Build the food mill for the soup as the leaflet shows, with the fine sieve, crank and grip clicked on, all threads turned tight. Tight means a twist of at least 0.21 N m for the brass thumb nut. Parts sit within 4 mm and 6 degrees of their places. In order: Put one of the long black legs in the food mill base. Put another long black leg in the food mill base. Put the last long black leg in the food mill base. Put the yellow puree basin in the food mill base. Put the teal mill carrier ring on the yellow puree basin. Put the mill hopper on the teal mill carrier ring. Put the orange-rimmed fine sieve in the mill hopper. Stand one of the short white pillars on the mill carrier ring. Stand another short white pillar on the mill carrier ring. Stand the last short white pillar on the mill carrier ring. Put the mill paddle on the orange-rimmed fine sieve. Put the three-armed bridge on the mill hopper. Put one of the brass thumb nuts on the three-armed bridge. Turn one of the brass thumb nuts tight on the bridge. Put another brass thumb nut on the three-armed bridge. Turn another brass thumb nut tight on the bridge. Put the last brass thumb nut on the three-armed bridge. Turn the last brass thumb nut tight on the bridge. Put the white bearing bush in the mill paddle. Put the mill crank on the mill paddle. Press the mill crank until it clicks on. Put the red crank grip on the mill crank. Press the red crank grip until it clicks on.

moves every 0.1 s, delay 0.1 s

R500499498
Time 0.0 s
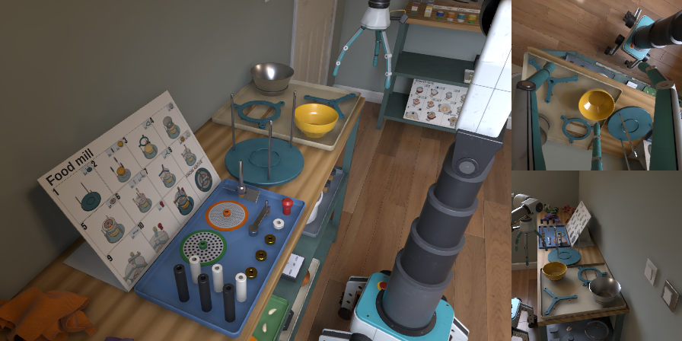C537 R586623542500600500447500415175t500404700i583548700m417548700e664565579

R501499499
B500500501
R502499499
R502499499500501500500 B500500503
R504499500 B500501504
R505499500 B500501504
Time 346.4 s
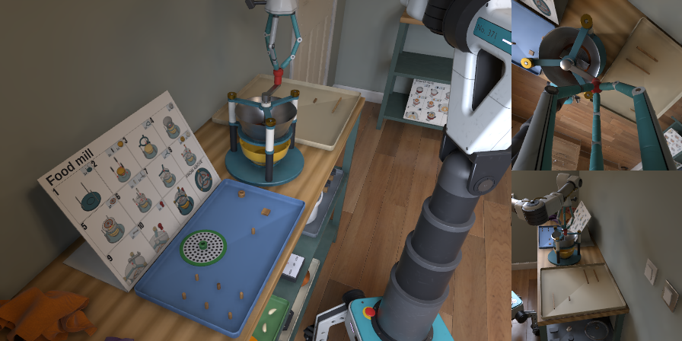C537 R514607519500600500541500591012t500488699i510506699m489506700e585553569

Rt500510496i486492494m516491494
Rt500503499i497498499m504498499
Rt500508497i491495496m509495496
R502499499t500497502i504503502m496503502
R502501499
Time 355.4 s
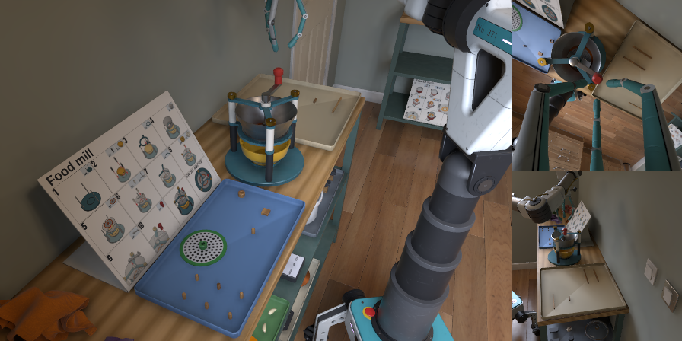C537 R515592517500600500543500590043t500472700i524515699m476514699e580551567

done
